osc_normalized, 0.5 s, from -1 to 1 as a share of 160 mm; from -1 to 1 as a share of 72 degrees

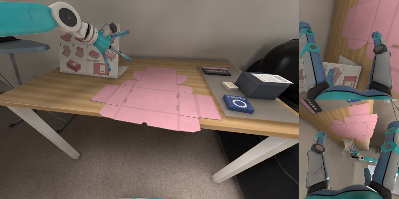R 420 -379 1120, 40 60 -69, -49 78 38, 126, tips 0 -73 123, 96 0 108, 0 72 123, -96 0 108. L 667 163 900, 61 -51 -61, -71 -69 -14, 126, tips 0 73 123, 96 0 109, 0 -73 123, -96 0 109. Base. Head 2 40. Camera 162 3 1035, 77 3 -64, 4 -100 0

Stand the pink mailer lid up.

[0.647, 0.205, 0.074, 0.219, -0.439, -0.043, -1.00, 0.000, 0.000, 0.000, 0.000, 0.000, 0.000, 0.000, 0.000, 0.000, 0.000, 0.000, 0.000, 0.000, 0.000, 0.000, 0.000, 0.000, 0.000, -1.00, 0.000, 0.000, 0.000, 0.000, 0.000, 0.000, 0.000, 0.000, 0.000, 0.000, 0.000, 0.000, 0.000, 0.000, 0.000, 0.000, 0.000]
